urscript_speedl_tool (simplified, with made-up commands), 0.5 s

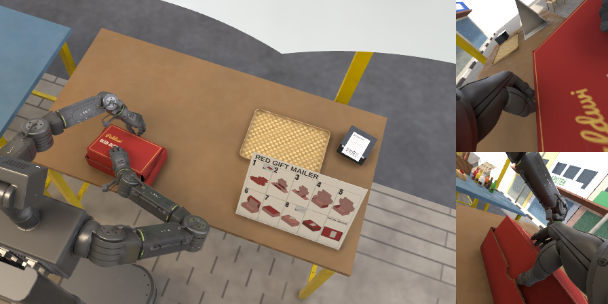R -369 1616 774, -28 88 38, -23 -44 87, 68, tips 8 -1 104, 18 83 106, 4 75 105, -11 75 102, -23 76 91. L -307 1671 926, -2 99 -14, -100 0 10, 2, tips 13 -32 104, 18 -46 106, 4 -47 105, -10 -47 102, -23 -49 92. Base. Camera 2533, 4 89 45, 100 -4 0

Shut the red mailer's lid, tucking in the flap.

right: speedl(in_tool([0.007, -0.003, 0.006, 0.57, -0.16, 0.09]), a=5)
right: rq_move(88)
right: set_thumb([0.005, 0.023, 0.000])
right: set_index([0.000, -0.001, 0.002])
right: set_middle([0.000, 0.000, 0.000])
right: set_ring([0.000, 0.000, 0.000])
right: set_little([0.000, 0.000, 0.000])
left: speedl(in_tool([0.000, 0.000, 0.000, 0.00, 0.00, 0.00]), a=5)
left: rq_move(246)
left: set_thumb([0.000, 0.000, 0.000])
left: set_index([0.000, 0.000, 0.000])
left: set_middle([0.000, 0.000, 0.000])
left: set_ring([0.000, 0.000, 0.000])
left: set_little([0.000, 0.000, 0.000])
set_base([0.000, 0.000, 0.000])
